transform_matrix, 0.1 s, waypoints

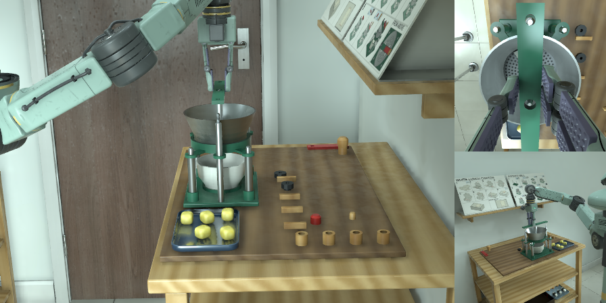R 691 184 264, 0 0 -100, 100 0 0, 25. Base. Camera 741 -1438 589, -2 96 -29, 100 1 -3
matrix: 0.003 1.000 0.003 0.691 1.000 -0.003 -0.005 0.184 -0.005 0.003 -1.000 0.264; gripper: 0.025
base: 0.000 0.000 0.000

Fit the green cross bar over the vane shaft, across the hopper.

matrix: -0.006 1.000 0.002 0.692 1.000 0.006 0.001 0.183 0.001 0.002 -1.000 0.247; gripper: 0.001
base: 0.000 0.001 0.000
